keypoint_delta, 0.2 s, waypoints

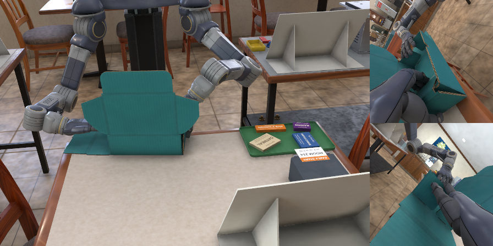R -293 677 1057, 56 83 -9, 83 -55 9, 30, tips 56 104 74, 32 145 92, 4 153 102, -17 145 97, -39 126 82. L -47 645 1052, -5 96 -27, 100 4 -3, 52, tips 16 -15 124, 21 -85 125, 5 -79 125, -12 -88 122, -28 -83 109. Base. Camera 1428, -2 50 87, 100 4 0

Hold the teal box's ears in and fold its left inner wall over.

R502505498500500505494506503i501497504m500500500r500500500l498492509 L503504503477493477512494480t501483498i500508500m500503500r500503500l500502500 B500500500
